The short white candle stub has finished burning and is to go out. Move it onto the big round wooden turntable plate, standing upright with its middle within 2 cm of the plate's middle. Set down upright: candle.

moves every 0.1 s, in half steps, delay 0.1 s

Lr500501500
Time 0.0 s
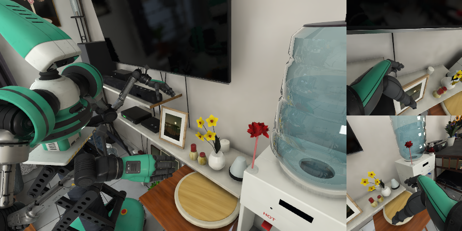C527 R480600365526562574596486478096t515488623i521606624m504606625r487607622l472604602e371618327 L481598508539576449423496436096t515512623i521394624m504394625r487393622l472396602e383621512

L508492494504502498500t500496501i500505501m500505500r500505500l500503502
L520480485510506492500r500505500
L531476473518512485500t500496501i500505501m500505500r500505500l500503502
L541480459521514481500t500495500i500504500m500505500r500505500l500504502
L546486442525514477500t500489502i500505501m500502500
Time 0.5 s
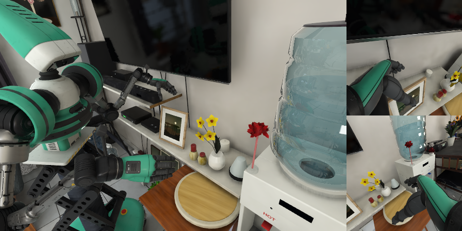C527 R480600365526562574596486478096t515488623i521606624m504606625r487607622l472604602e371618327 L486595504542578453420507441093t515508624i521400625m504399625r488399622l472399604e386620513

L552492426529514473500t500498500i500502500m500502500r500502500l500501501
L553490414535514471500t500491501i500504501m500503500l500501500
L551486408539512471500t500482501i500509501m500506500
L547478406543508473500t500498500i500501500m500501500
L541472403545504476500t500509499i500495499m500498500
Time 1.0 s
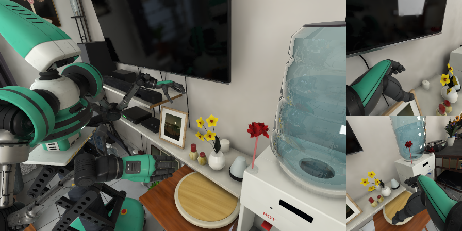C527 R480600365526562574596486478096t515488623i521606624m504606625r487607622l472604602e371618327 L500592485555579472419541458068t515491626i521409627m504405625r488402622l473405607e392619513

L539462401545500482500i500493499m500497500
L537454401546496490500
L539442405546496498500
L541436411546496508500
L539434423545500515500
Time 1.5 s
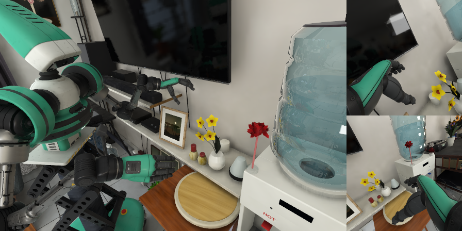C527 R480600365526562574596486478096t515488623i521606624m504606625r487607622l472604602e371618327 L511580461561579506424561480086t515503625i521403626m504403625r488402622l473406607e415615503

L534438437541504517500
L528446453535508515500
L523456465528508513500
L515470479520506509500
L506486492
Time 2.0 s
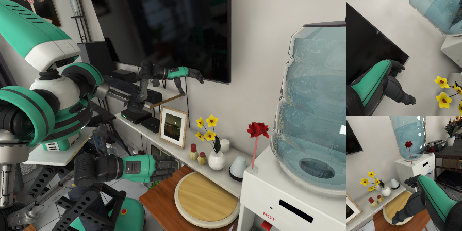C527 R480600365526562574596486478096t515488623i521606624m504606625r487607622l472604602e371618327 L518567449551581530415553501086t515503625i521403626m504403625r488402622l473406607e438598490

L500496498
hold
hold
Le505488520
L500500498500502500500e512460550
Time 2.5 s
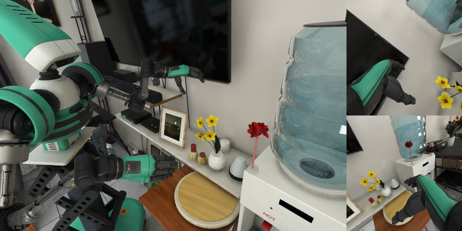C527 R480600365526562574596486478096t515488623i521606624m504606625r487607622l472604602e371618327 L519566448551580531415553503086t515503625i521403626m504403625r488402622l473406607e440596488

Le516438568
Le514426570
L500500500e510422562
Le508420554
Le504418546
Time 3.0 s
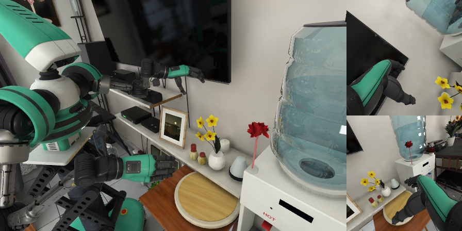C527 R480600365526562574596485478096t515488623i521606624m504606625r487607622l472604602e371618327 L519566448551580531415553504086t515503625i521403626m504403625r488402622l473406607e443581503

L498502500e499418542
L498498500e497416534
Le495418526
L500498498e493416518
L500498498e488414514
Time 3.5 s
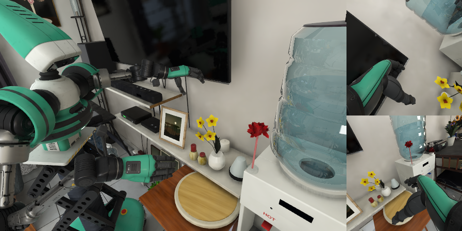C527 R480600365526562574596486478096t515488623i521606624m504606625r487607622l472604602e371619327 L519566448551580531415553503086t515503625i521403626m504403625r488402622l473406607e443560512

Le486420510
L498500500e486420502
Le482420499
L498500498e480416491
Le477416483
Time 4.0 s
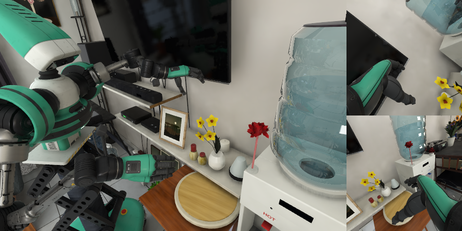C527 R480600365526562574596485478096t515488623i521606624m504606625r487607622l472604602e371618327 L519566448551580530415553503086t515503625i521403626m504403625r488402622l473406607e440538514

L500498498e473414477
Le477434479
hold
hold
L500500502
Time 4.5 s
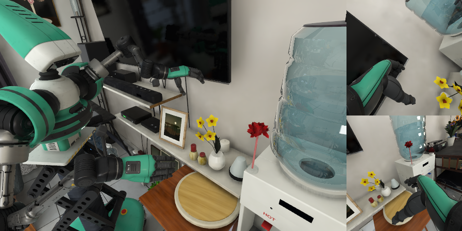C527 R480600365526562574596486478096t515488623i521606624m504606625r487607622l472604602e371618327 L519566448551580530415553503086t515503625i521403626m504403625r488402622l473406607e435522510

L500500502502500500500
hold
R500508500e498504496 L500508498e512534510
R500522500e498516492 L502522498e525580521
R500540500500500502500e498532490 L504542502500500502500e533618525
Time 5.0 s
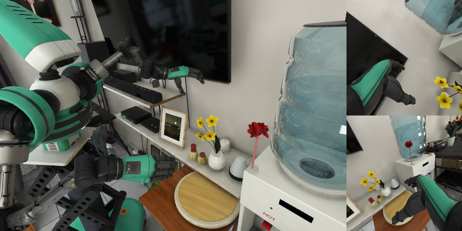C527 R480601365526562574596485478096t515488623i521606624m504606625r487607622l472604602e371618326 L519567448551580531415553503086t515503625i521403626m504403625r488402622l473406607e436524510

R502552500e498542492 L504554504e533632523
R502560500e494544496 L504560502e533636517
R500554500e496542496 L502552500500500500500e526618511
R500546498e498542496 L500546500e522604505
R498540498e502542496 L498540500e520594503
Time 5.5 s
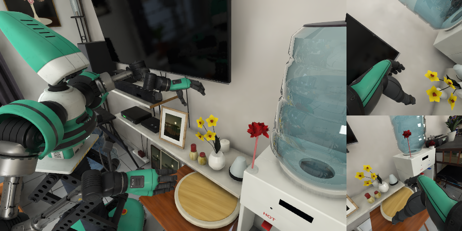C527 R480615365526562574597486478096t515488623i521606624m504606625r487607622l472604602e369628325 L520581448550581531415552504086t515503625i521403626m504403625r488402622l473406607e444555515

R500542500e500542496 L498544500e520596501
R500540500e502542494 L500540502e520590499
R500540500e502544494 L500540502e520596497
R498538500e502546496 L498536500e522606491
R498532500e504544494 L498530500500500498500e524608487
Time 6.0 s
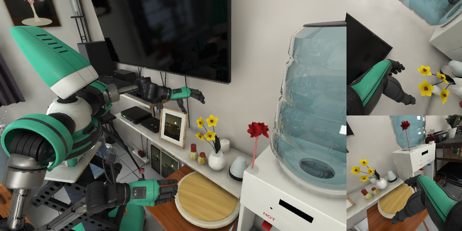C527 R480626365526562574597486478096t515488623i521606624m504606625r487607622l472604602e370639324 L519591449551580531415553504086t515503625i521403626m504403625r488402622l473406607e449579515

R506508506 L506508510500500502500
hold
R508524506 L506506508
hold
R504500506
L504504506
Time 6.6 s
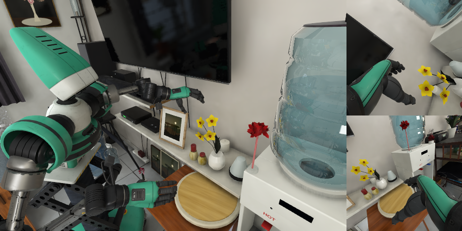C527 R480626364526561575597486478096t515488623i521606624m504606625r487607622l472604602e369640323 L519590448551580531415553504086t515503625i521403626m504403625r488402622l473406607e449581515

Le496472504
Le492446506
Le488430506
L498500498e488432500
R498500498 Le486436500
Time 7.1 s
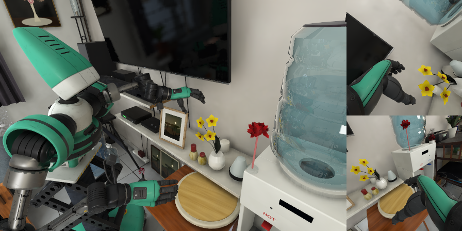C527 R481626365526562574597486478096t515488623i521606624m504606625r487607622l472604602e370640323 L520591449551580531415552504086t515503625i521403626m504403625r488402622l473406607e448572516

Re498500502 Le484434497
Le482432493
Le480434491
R500500500 L500500500e479434483
Le481448485
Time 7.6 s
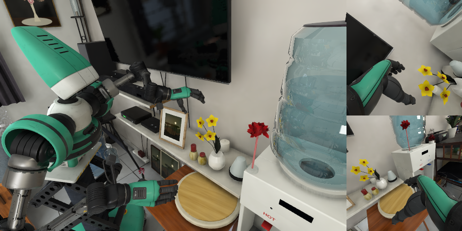C527 R481626365526562574597486478096t515488623i521606624m504606625r487607622l472604602e369640324 L520590449551580531415553503086t515503625i521403626m504403625r488402622l473406607e443555515

hold
hold
hold
hold
hold
